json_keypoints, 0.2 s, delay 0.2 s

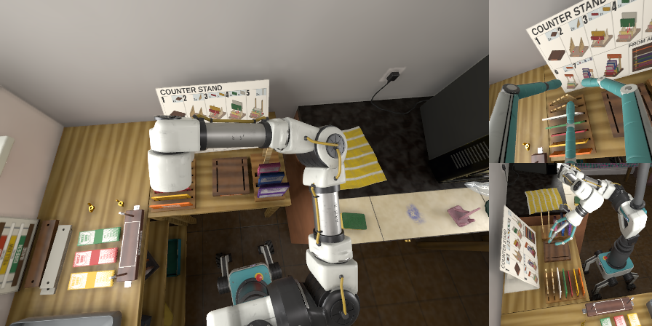R 641 112 313, 67 6 -74, -60 -56 -58, 43, tips 0 -25 200, 25 15 200, -25 15 200. Camera 288 -16 890, 36 -8 -93, -23 -97 0
{"arm": {"points": [561.4, 104.8, 402.6, 660.0, 129.4, 331.5, 622.5, 94.2, 295.2], "thumb": [0.0, -25.1, 199.9], "index": [25.2, 14.8, 199.9], "middle": [-25.3, 14.8, 199.9]}}

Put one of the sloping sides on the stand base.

{"arm": {"points": [596.2, 130.9, 395.4, 668.8, 149.5, 299.6, 637.1, 136.7, 281.0], "thumb": [0.0, -14.8, 199.9], "index": [13.0, 7.2, 199.9], "middle": [-13.1, 7.6, 199.9]}}
